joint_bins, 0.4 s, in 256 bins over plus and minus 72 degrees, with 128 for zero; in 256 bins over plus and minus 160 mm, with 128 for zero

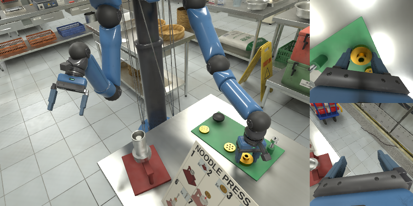R joints 30 18 143 0 -109 153, 482 -448 336, 68 -40 -62, -21 -91 35, 94. L joints -2 49 37 0 -86 165, 691 198 24, 0 0 -100, -29 -96 0, 59. Torso joints 654. Base. Camera 1092 -248 780, -76 15 -63, 27 96 -9

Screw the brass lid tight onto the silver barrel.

128 128 128 128 128 128 255 126 124 149 128 111 129 134 128 128 128 128
